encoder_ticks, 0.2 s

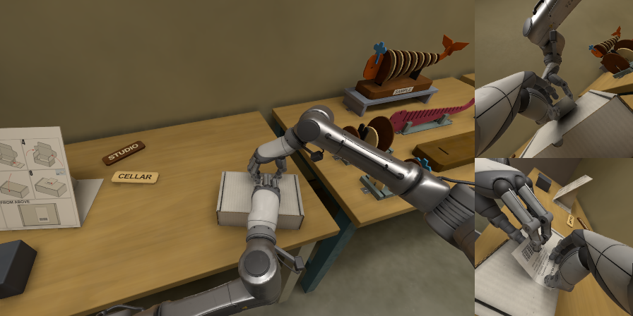R joints 50 39 -47 100 84 -70 -31, 613 -70 93, -3 1 -100, 3 100 1, 34, tips 14 25 134, 25 76 135, 7 75 135, -11 77 131. L joints 17 9 -65 104 -63 -70 72, 535 -64 114, 77 -1 -64, -64 11 -76, 16, tips 18 -49 131, 27 -82 135, 7 -81 135, -11 -47 60. Torso joints 779. Base. Head 2 44. Camera 134 3 642, 72 3 -69, 4 -100 0
2619,2487,1514,3182,3001,1247,1694,34,14,25,134,25,76,135,7,75,135,-11,77,131,2240,2146,1309,3227,1326,1253,2870,16,18,-49,131,27,-82,135,7,-81,135,-11,-47,60,779,0,0,2048,2072,2548

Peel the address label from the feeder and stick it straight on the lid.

2615,2483,1509,3171,3002,1247,1686,36,14,24,134,25,76,135,7,79,137,-12,77,131,2241,2144,1309,3227,1327,1252,2868,14,19,-52,130,27,-82,134,7,-81,135,-11,-47,60,778,0,0,2048,2072,2548
